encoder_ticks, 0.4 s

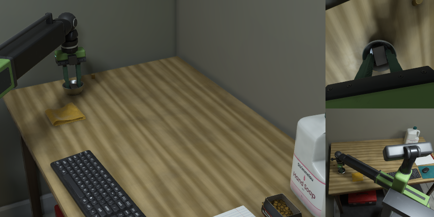R joints -87 337 1 -90 -38, 82 854 36, 0 0 -100, 82 57 0, 35. Torso joints 469. Camera 886 -944 948, -21 86 -47, 97 23 -1
1057,337,2055,1021,1617,35,469

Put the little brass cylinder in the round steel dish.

1057,336,2055,1021,1617,34,479
